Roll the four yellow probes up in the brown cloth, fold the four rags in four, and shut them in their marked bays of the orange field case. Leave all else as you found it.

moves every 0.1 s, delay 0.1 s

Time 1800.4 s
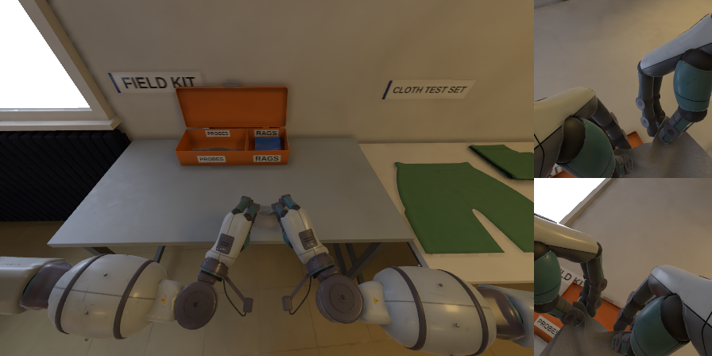C545 R508616330470548583483412544000t523550652i530570654m506569654e644602260 L489618330529543585483590460000t522448650i529429654m506430653e356590276 E500545

R500514471508500500500e498512483 L501513470508500500500e505518491
R499516477505500499500e498510487 L501515477505500500500
R499515486e498507492 L501515487
R500512493500500500500 L500512494
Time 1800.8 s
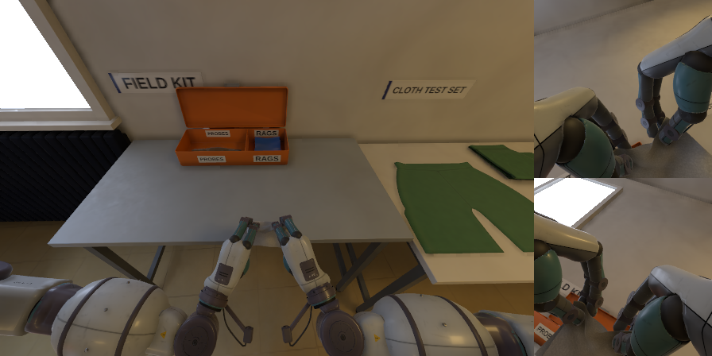C545 R508621319470539587483408536000t523550652i530570654m506569654e644607252 L489624318529534589484594469000t522448650i529429654m506430653e358599272 E500545

R500507498 L500508498
hold
R500501500
hold
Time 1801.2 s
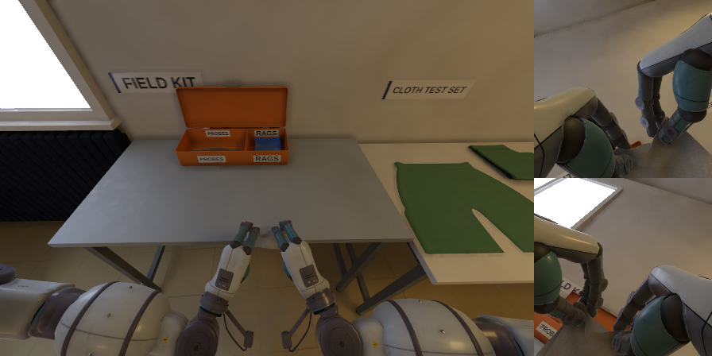C545 R508623318470539587483408536000t523550652i530570654m506569654e644608252 L489626318529534589484594469000t522448650i529429654m506430653e358599271 E500545

hold
hold
hold
hold
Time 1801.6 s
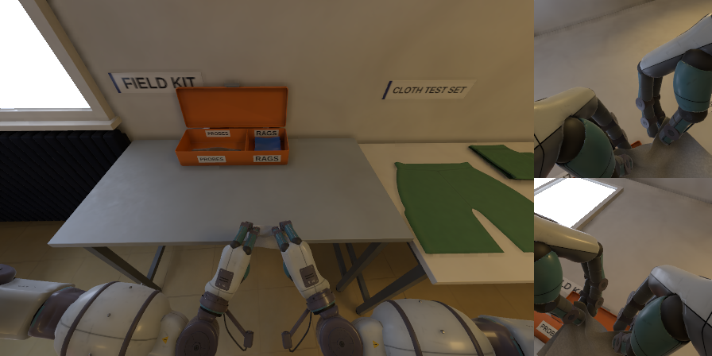C545 R508623318470540587483408536000t523550652i530570654m506569654e644608252 L489626318529534589484594469000t522448650i529429654m506430653e358599271 E500545

hold
hold
hold
hold
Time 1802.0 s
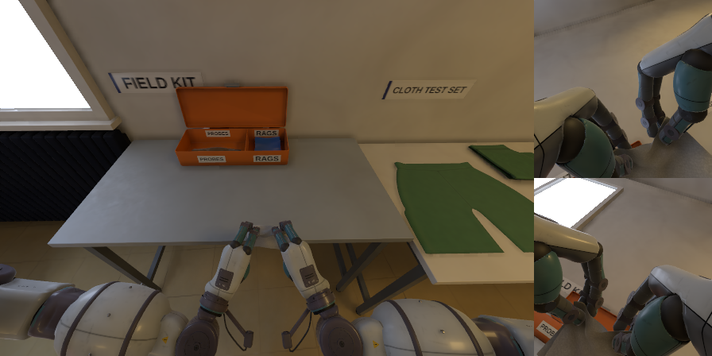C545 R508623318470540587483408536000t523550652i530570654m506569654e644608252 L489626318529534589484594469000t522448650i529429654m506430653e358599271 E500545

R500501501 L500501500
R500503501 L500503500
R500505501 L500505500
R501506501 L500505501500500501500
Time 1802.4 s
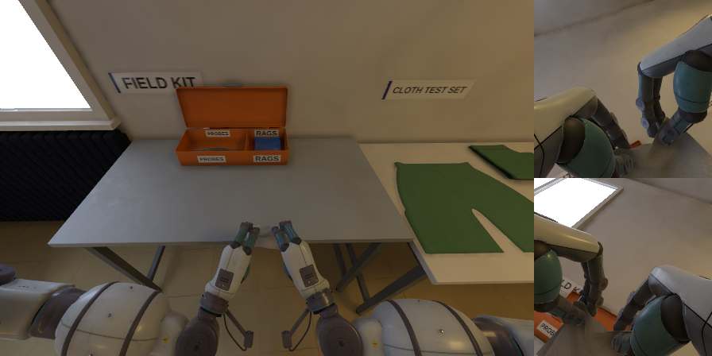C545 R508624318470540587483408536000t523550652i530570654m506569654e644608252 L489626318529534589484594469000t522448650i529429654m506430653e358600271 E500545

R501506501 L499505501
R501506501 L499505502499500500500
R500505502 L500505503
R501505503 L500504504499500500500
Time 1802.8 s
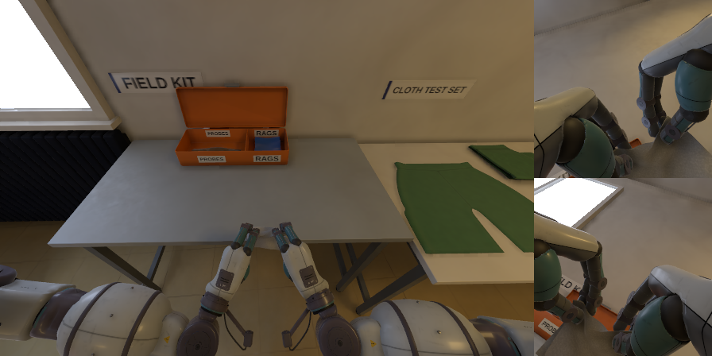C545 R508627319470540587483408536000t523550652i530570654m506569654e643608251 L489629318529535589483593468000t522448650i529429654m506430653e358600271 E500545

R501505504499500500500 L500504504
R501504504 L499503504499500500500
R500502505499500500500 L500501505499500500500
R500501506499500499500 L500500506
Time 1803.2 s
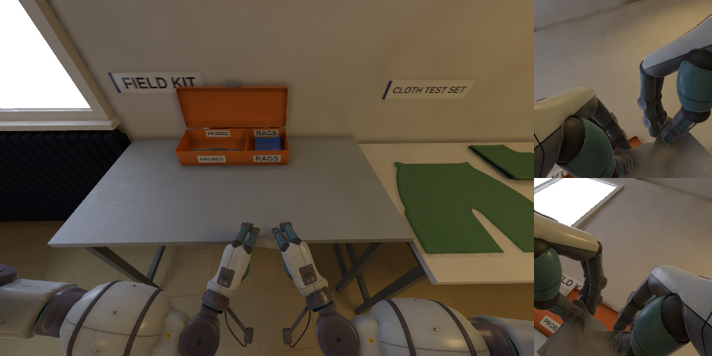C545 R508628320470540586483409537000t523550652i530570654m506569654e643609251 L489630320529536588483593467000t522448650i529429654m506430653e358600271 E500545

R500500506 L500500506499500500500
R500500506499500500500 L500500506498500500500
R500500506498500500500 L500499505
R500500506e500497506 L500499505499500500500e500496505
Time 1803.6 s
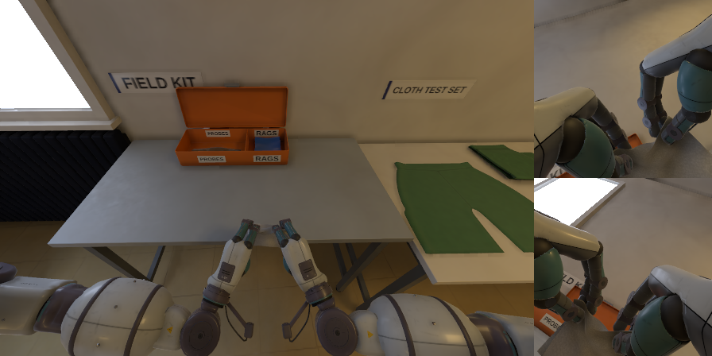C545 R508628323470542586483409538000t523550652i530570654m506569654e643608252 L489630323529538588483592466000t522448650i529429654m506430653e358599272 E500545

R500500506499500500500 L499500506
R500500506499500500500 L499501506499500500500
R500500506 L500500506
R500499506499500500500 L500499505499500500500
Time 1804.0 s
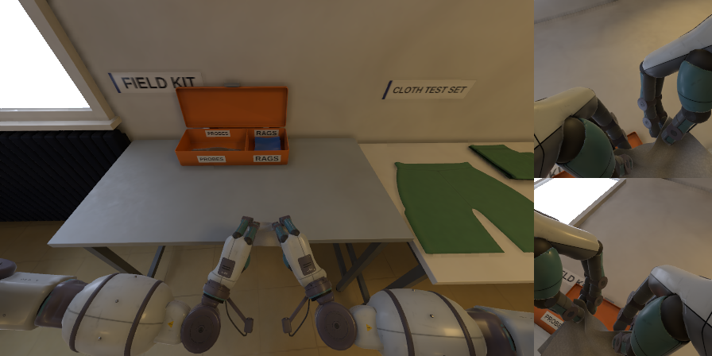C545 R508628325470543585482410540000t523550652i530570654m506569654e643607254 L489630325529539587483592464000t522448650i529429654m506430653e358598273 E500545

R500500506499500500500 L500500506498500500500
R500500507498500500500 L500500506
R500500507 L500500506
R500499506499500500500 L500500506499500500500
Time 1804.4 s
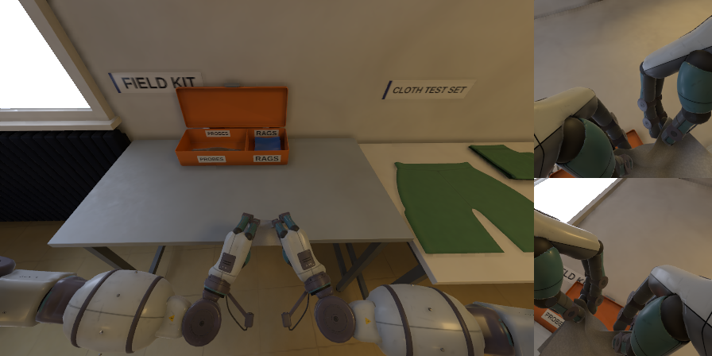C545 R508628328470545584482411542000t523550652i530570654m506569654e643607255 L489630327529541587483591463000t522448650i529429654m506430653e358597274 E500545

R500500505499500500500 L499500506
R500500506 L499499505499500500500
R500500506499500500500 L500500505499500500500
R500500506 L500500506498500500500
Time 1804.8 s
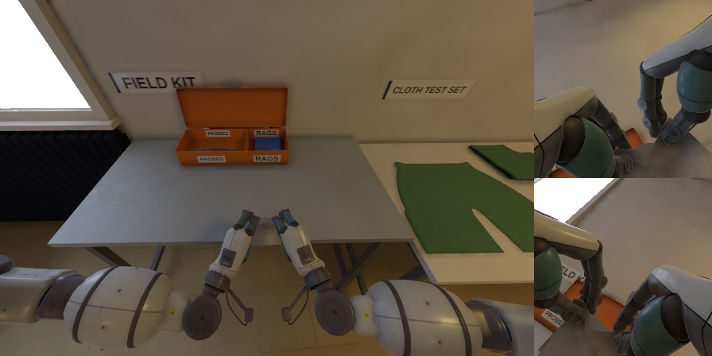C545 R508628330470546583482411542000t523550652i530570654m506569654e643606256 L489630330529542586483591462000t522448650i529429654m506430653e358596274 E500545

R501500506498500500500 L500500506
R501500506 L500499506e501496505
R500499506 L500500505499500500500
R500499506499500500500 L500500506
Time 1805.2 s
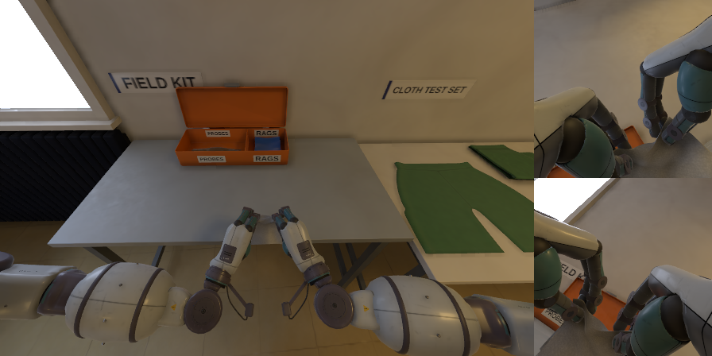C545 R508628333470548582482412544000t523550652i530570654m506569654e643606257 L489630333529544585483590460000t522448650i529429654m506430653e358595276 E500545

R500499507e499497506 L500500506499500500500
R500500506499500500500e499497506 L500499506499500500500
R500501506499500500500 L500500505
R500500506498500500500 L499500505499500500500
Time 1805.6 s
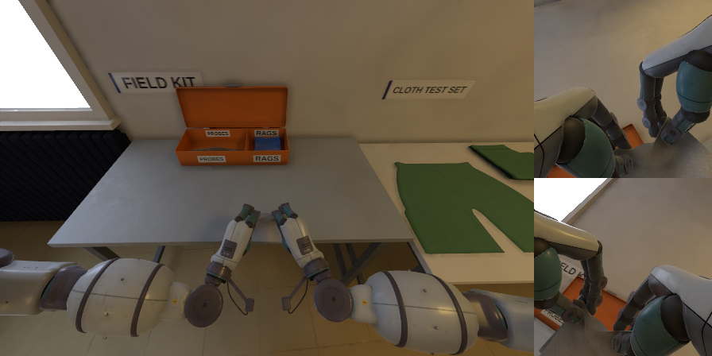C545 R508628335469549582482413545000t523550652i530570654m506569654e643605259 L489630335529545585483589459000t522448650i529429654m506430653e358594276 E500545

R500500506 L500500505499500500500
R500499504 L500499504
L500500502
hold
